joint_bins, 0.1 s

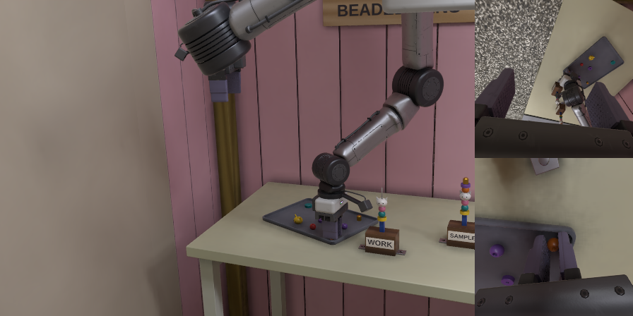R joints -7 13 -43 76 6 -62 57, 226 -116 25, 0 0 -100, 26 96 0, 15. L joints 61 18 -79 102 63 -96 79, 449 8 421, 0 0 -100, 0 -100 0, 94. Torso joints 689. Base. Camera 23 1317 665, 29 -92 -28, -96 -28 -6

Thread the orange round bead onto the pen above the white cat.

126 131 127 138 128 121 130 36 128 128 128 128 128 128 128 255 128 128 128 128
